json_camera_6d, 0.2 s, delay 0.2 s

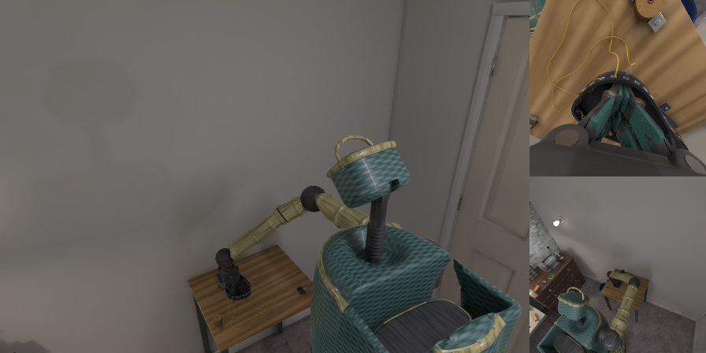R -148 557 1626, 14 82 56, -83 -22 52, 1. Camera 1313, -5 -89 -45
{"arm": {"position": [-0.148, 0.557, 1.626], "rotation": [-0.547, 0.535, -0.644, -0.825, -0.216, 0.522], "gripper": 0.001}}

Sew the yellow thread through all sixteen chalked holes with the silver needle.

{"arm": {"position": [-0.144, 0.551, 1.629], "rotation": [-0.528, 0.619, -0.582, -0.825, -0.211, 0.524], "gripper": 0.000}}
